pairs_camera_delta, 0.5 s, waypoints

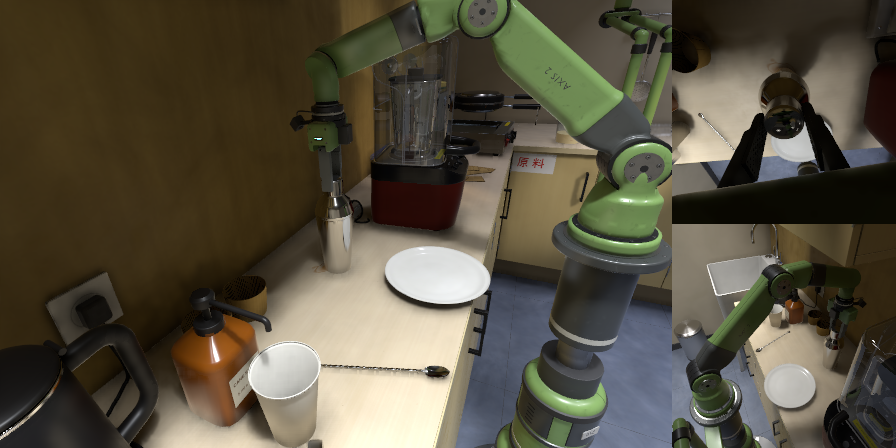R -8 -81 761, 6 90 43, 33 -43 84, 45. Camera 462, -6 -90 -43

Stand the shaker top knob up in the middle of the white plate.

position x=+6 y=-22 z=-34 rotation rx=+0.0 ry=-0.1 rz=+0.3 grip=-15
